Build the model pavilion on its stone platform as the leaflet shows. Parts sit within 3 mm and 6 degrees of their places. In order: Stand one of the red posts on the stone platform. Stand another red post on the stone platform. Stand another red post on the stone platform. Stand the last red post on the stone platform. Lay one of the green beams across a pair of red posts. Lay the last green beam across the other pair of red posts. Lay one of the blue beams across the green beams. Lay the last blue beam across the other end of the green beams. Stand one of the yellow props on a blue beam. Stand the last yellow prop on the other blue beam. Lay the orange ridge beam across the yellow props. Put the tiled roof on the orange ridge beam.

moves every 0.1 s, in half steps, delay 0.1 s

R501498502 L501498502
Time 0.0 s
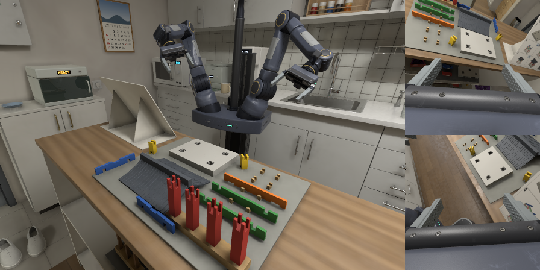C523 R473522494545565440413519455110e471473604 L575540445423549458439463570110e602469533

B500503497
R501500502 B500509490
B500518480
B500527470
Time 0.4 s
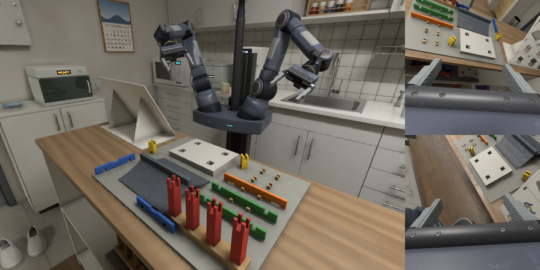C523 R473522495544565439412519457110e472473604 L574540444423549460440463571110e603469532

B500536460
B500544451
B501550444
B502556437
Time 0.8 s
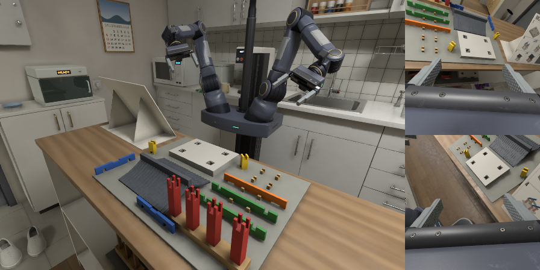C523 R479522496534565433406519471110e496473604 L571540430417549472452463579110e613469512

B502561431
B502565427
B502566427
B503568425
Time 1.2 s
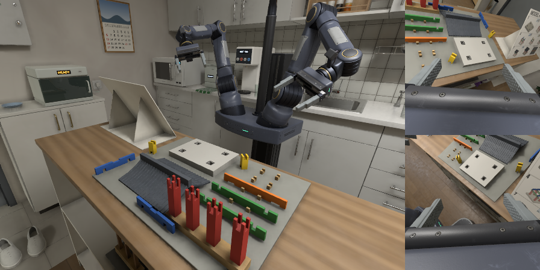C523 R487522497521565427402519489110e520473600 L565540414414549489468463587110e620469491

L498500501 B503569423
B502566425
B502565427
B502562431
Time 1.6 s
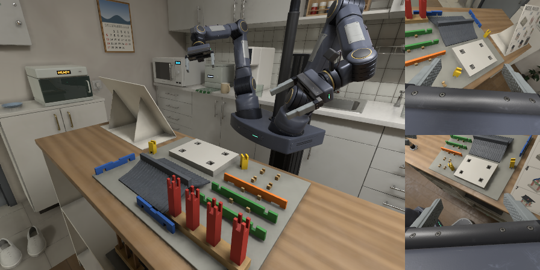C523 R495522495503565424403519512110e551473589 L552540397413549509489463592110e624469459

B502556438
B501550443
B501543451
B500535461
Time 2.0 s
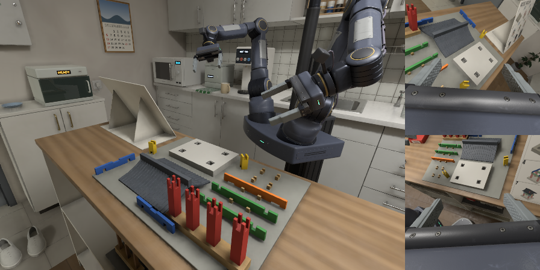C523 R503522492488566426407519532110e580473570 L538540384417549527508463592110e620469426

B500528469
B500519478
B500511488
hold
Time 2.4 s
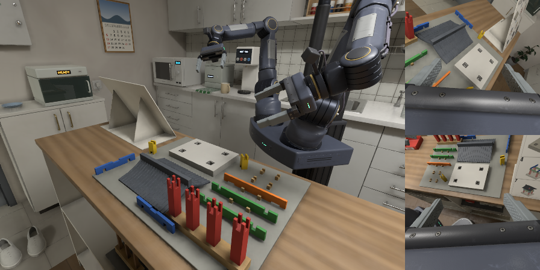C523 R505522491483566427410519538110e587473563 L533540381419549532514463592110e618469417

hold
hold
hold
hold
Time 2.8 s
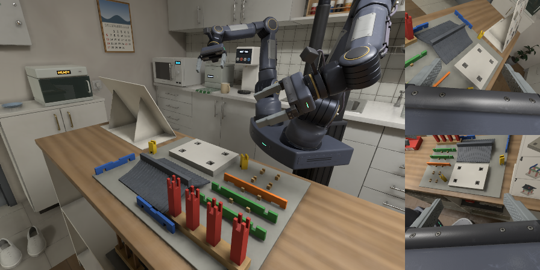C523 R505522491483566426410519538110e587473563 L533540381419549532514463592110e618469417

L496510478498492499460
L491520457495482495460
L487528441492476492460
L485530434490470492500
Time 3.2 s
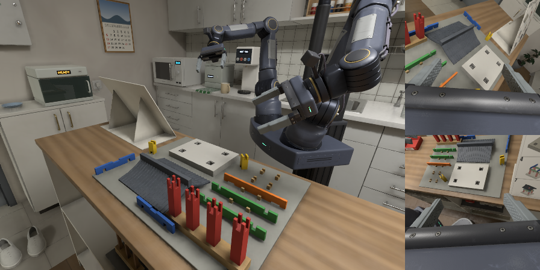C523 R505522491483566426410519538110e587473563 L531543375418552524505465594110e617469415

L486530429490468492500
L488530429489468490460
L488530431489466490460
L489528433487466491500
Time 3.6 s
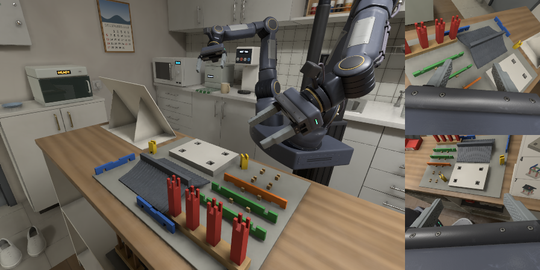C523 R505522491483566426410519538110e587473563 L527551357419559497477474594057e613470409

L489528435487466491500
L491528434490466492500
L491528434490466492500
L490528437489468490500
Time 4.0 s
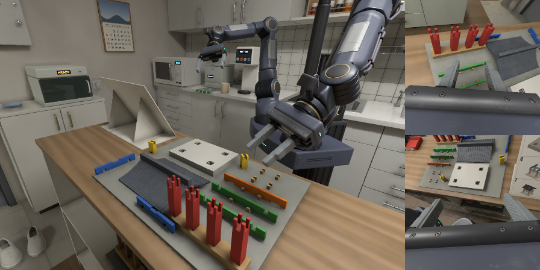C523 R505522491483566426410519538110e587473563 L525557344426563475456482588046e611471405

L490528438489468490500
L488528439487468491500
L488528445490470492500e481522451
L489524451490474494500e486526448
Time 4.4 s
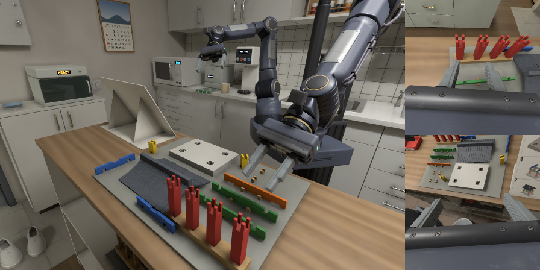C523 R505522491483566426410519538110e587473563 L522565329441565452433494574046e604476394

L491522457492478494500e482526455
L485520467495484495500
L489514480
L496504493498496501500
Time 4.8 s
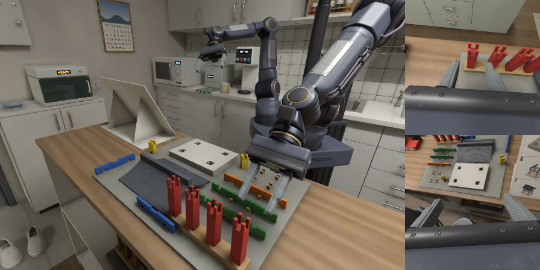C523 R505522491483566426410519538110e587473563 L519570321450565443424499566046e600481385

L502498499
hold
hold
hold
L502496501
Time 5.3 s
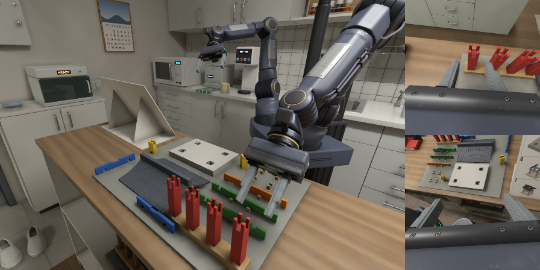C523 R505522491483566426410519538110e587473563 L519570321450564442424500565046e600481385

hold
L503496503
hold
hold
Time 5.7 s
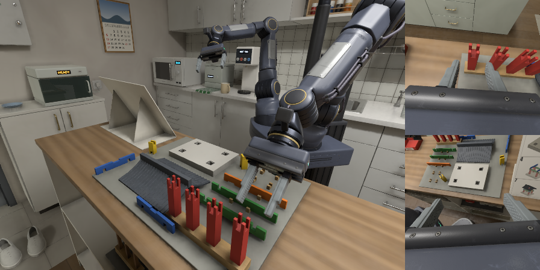C523 R505522491483566426410519538110e587473563 L519569321450564442424500565046e600481385

L502500499
L496508493
L488518487500502500500
L482528480
L479532476
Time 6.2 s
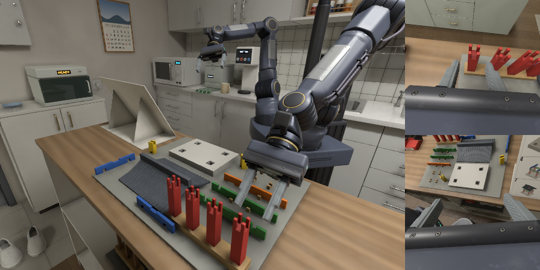C523 R505522491483566426410519538110e587473563 L517572319450564442424500565046e598484381

L479530476
L482528478
L485522483
L491514490
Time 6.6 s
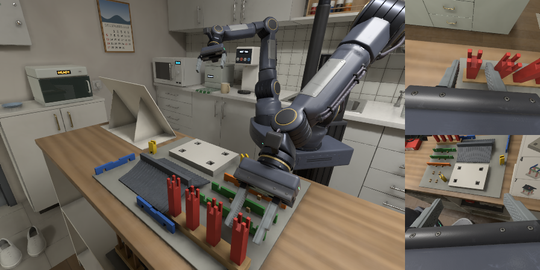C523 R505522491483566426410519538110e587473563 L513579314450565442424500565046e595489375

L497506495
hold
hold
L502498501500500500460
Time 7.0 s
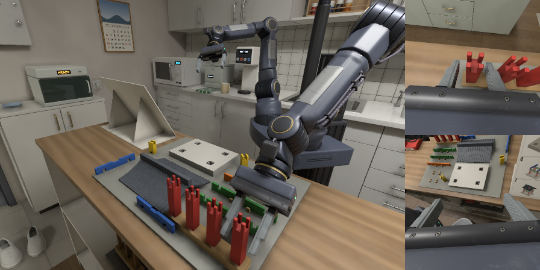C523 R505522491483566426410519538110e587473563 L511581312450564442424500565046e593491373

L502498501500502500460
L501498502500502500460
hold
L502498501498498501470
L502498501
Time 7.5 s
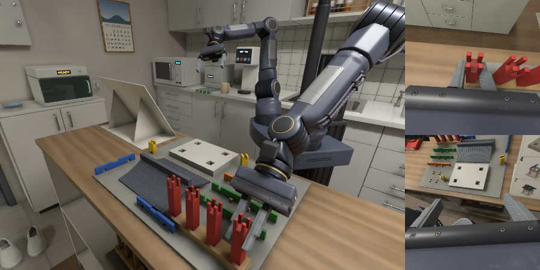C523 R505522491483566426410519538110e587473563 L511581312449564443425500566021e593492373

L502494501500500500500
L501482502
L501468502
L501460504
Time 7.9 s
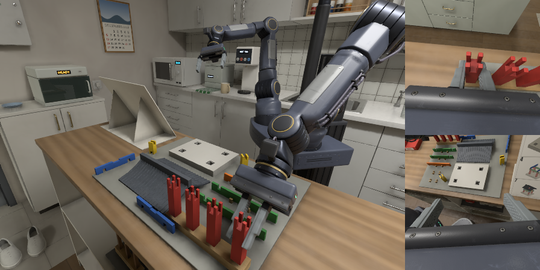C523 R505522491483566427410519538110e587473563 L511579312450564442425500566021e593489375

L502458501
L502474501
hold
hold
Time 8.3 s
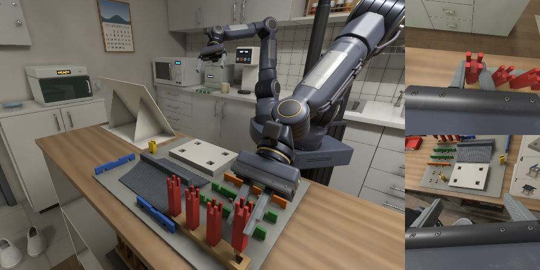C523 R505522491483566426410519538110e587473563 L511573312450564442425500566021e593486379

hold
hold
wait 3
L515488519
L528478538
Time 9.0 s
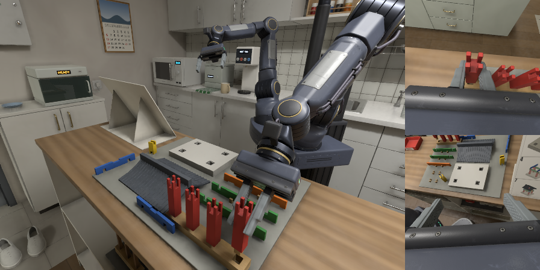C523 R505522491483566426410519538110e587473563 L512573313450564442425500566021e593486379

L525474564
L514478585
L500482597
L492484605
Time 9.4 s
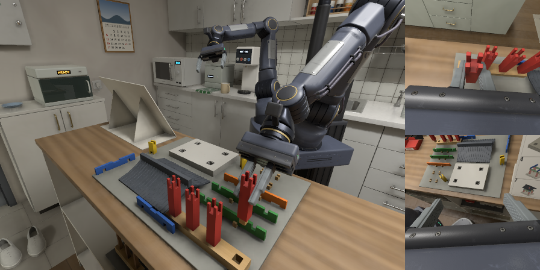C523 R505522491483566426410519538110e587473563 L516568328450564442424500566021e599480387

L486488607
L482490604
L476492605
L475494604
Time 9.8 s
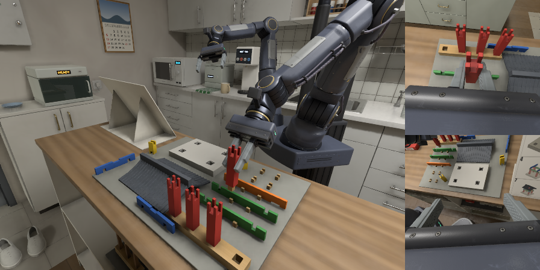C523 R505522491483566426410519538110e587473563 L511565354450564442424500566021e600476393

L473496602
L471496603
L470498599
L468500599502502499500
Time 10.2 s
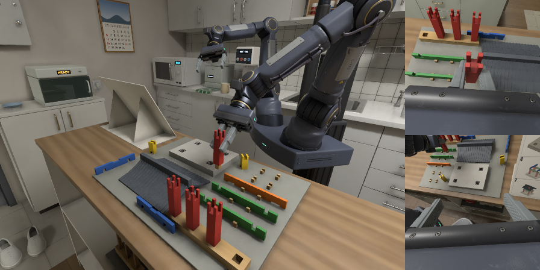C523 R505522491483566426410519538110e587473563 L504564376450564442425500566021e592478392

L462502601e431522487
L460502601e417528493
L457504598
L458504594
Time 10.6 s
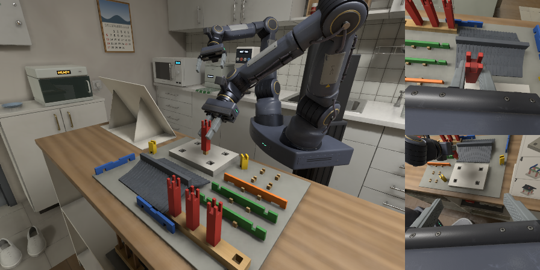C523 R505522491483566426410519538110e587473563 L495565398450565443425500566021e575483391

L452508595
L447512590
L441518575
L439522559
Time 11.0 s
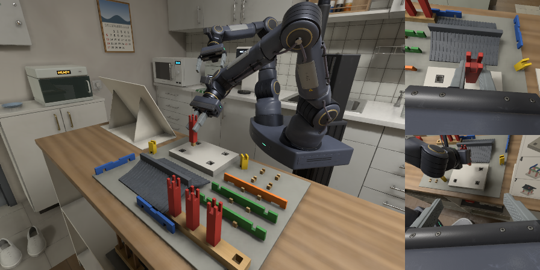C523 R505522491483566426410519538110e587473563 L483568418450565443425500566021e555491398

L455528532
L472528511
L489518499
hold
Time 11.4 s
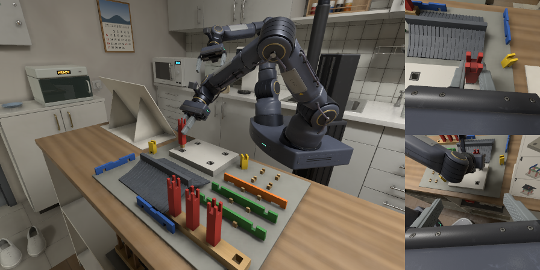C523 R505522491483566426410519538110e587473563 L476574422450565443425500566021e548496402

hold
hold
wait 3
L501496498
hold
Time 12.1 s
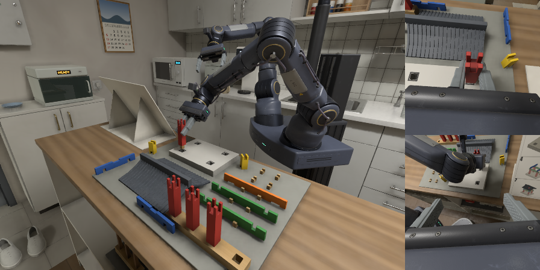C523 R505522491483565426410519538110e587473563 L476574422449565443425500566021e547496402

hold
hold
L502504499e495508495
L502508499498500501500
L502512499
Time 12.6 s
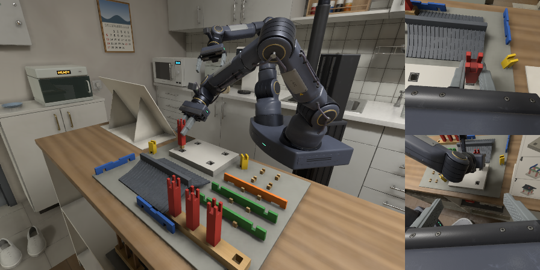C523 R505522491483565426410519538110e587473563 L476574421449565443425500566021e547498401

L502512501
L502514499
L502516499
L502518499
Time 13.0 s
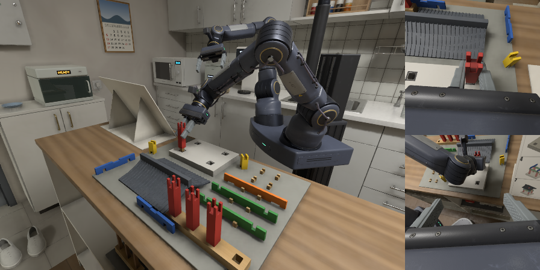C523 R505522491483565426410519538110e587473563 L476577422449564442425500566021e545499402

L502514499
L502506499
L502502499
hold
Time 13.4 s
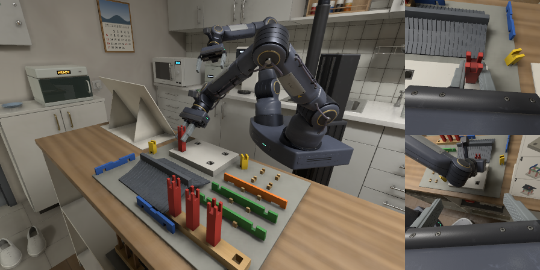C523 R505522491483566426410519538110e587473563 L476580422449564442425500566021e544500402

hold
L502498499500500500516
hold
hold
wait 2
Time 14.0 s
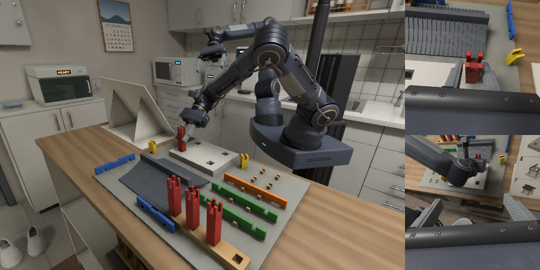C523 R505522491483565426410519538110e587473563 L476580421449564442425500566037e544500402

hold
L508488506
L520468520
L530446527500500500509
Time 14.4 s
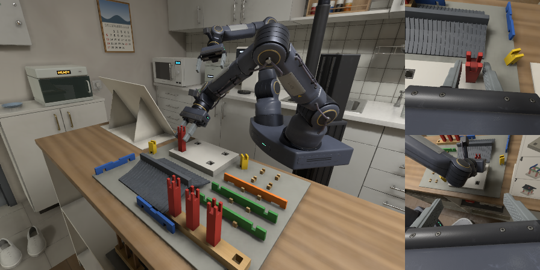C523 R505522491483566426410519538110e587473563 L477577423449564442425500566037e545498403

L536430528
L538428503
L539436459
L540452423
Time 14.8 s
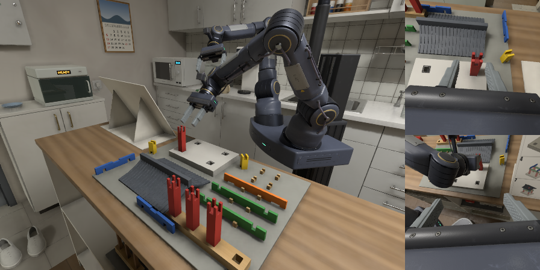C523 R505522491483565426410519538110e587473563 L485563423449564442425500566046e557489401

L538468409e585470453
L536480406e585474459
L535486404e585474470
L535490402
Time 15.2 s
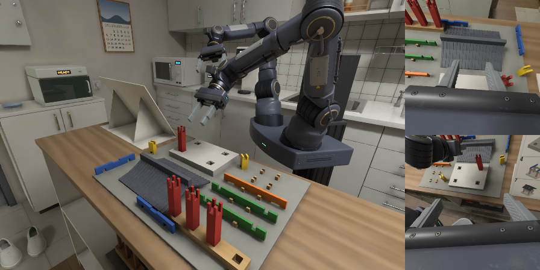C523 R505522491483565426410519538110e587473563 L492558405449564443425500566046e571484394

L533494403
L531498403502500499500
L530500401
L530502399
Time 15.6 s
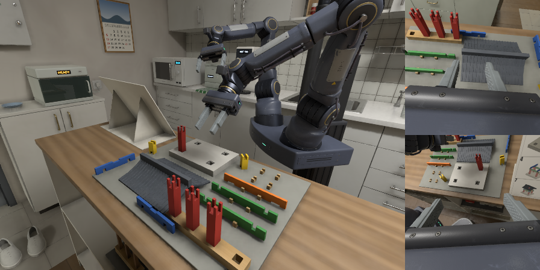C523 R505522491483565426410519538110e587473563 L499557381449565443425500566046e592478392

L528504400
L527506404
L528510402
L526512402
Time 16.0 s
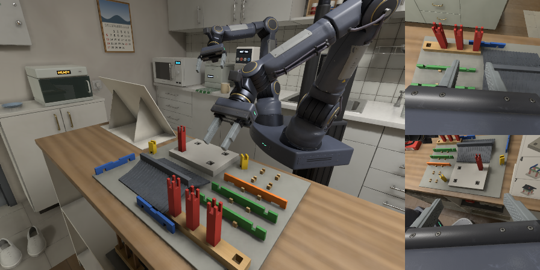C523 R505522491483566426410519538110e587473563 L505559358449565443425500566046e599476393

L522516403
L519522406
L516528411
L507530430500498500500
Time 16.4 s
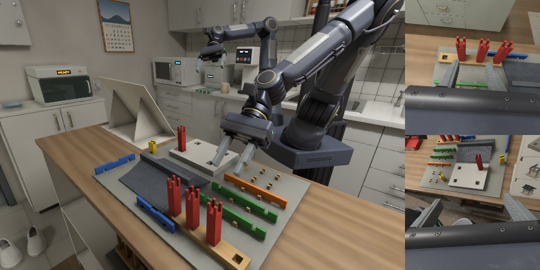C523 R505522491483566426410519538110e587473563 L509564338449565443425500566046e598478389

L498530451e484524463
L495522472500500500500
L499510490
hold
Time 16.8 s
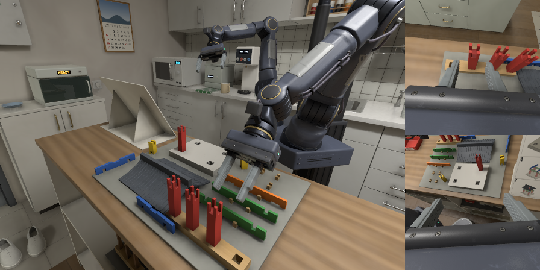C523 R505522491483566426410519538110e587473563 L508569330450565443425500566046e596482384

hold
hold
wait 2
L501496504
hold
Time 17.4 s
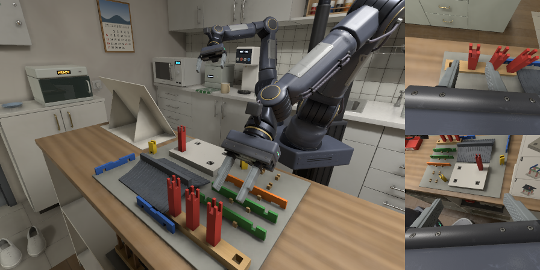C523 R505522491483566426410519538110e587473563 L508569330450565443425500566046e596482384

L501498504
hold
hold
L494508493
L486520485
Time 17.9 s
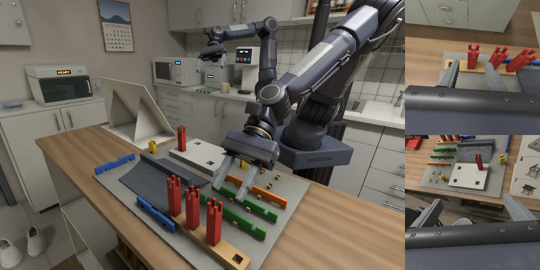C523 R505522491483566426410519538110e587473563 L508569331450565443425500566046e596482384

L482530480
L479532476
L479532476
L482528480
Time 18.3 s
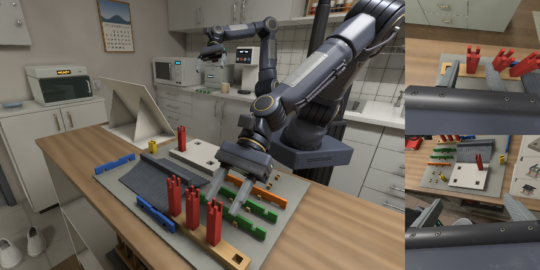C523 R505522491483566426410519538110e587473563 L503576326450566443425500566046e590489376

L487522483
L491516488
L497508495
hold
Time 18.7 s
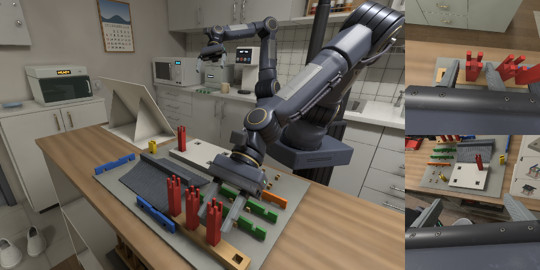C523 R505522491483566426410519538110e587473563 L501581322450565443425500566046e587492373

hold
L501496502500500500460
L501498502500500500460
L502498501500500500460
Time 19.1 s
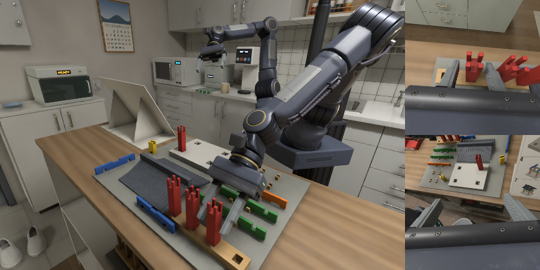C523 R505522491483566426410519538110e587473563 L500581322450565443425500566046e587493373

L502498501500500500460
L502498501500500500471
hold
L501496502
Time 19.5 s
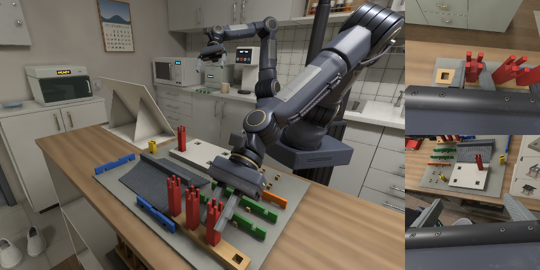C523 R505522491483566426410519538110e587473563 L500582322450566443425500566021e587492373

L501482502
L502466499
L502458501
L502460501
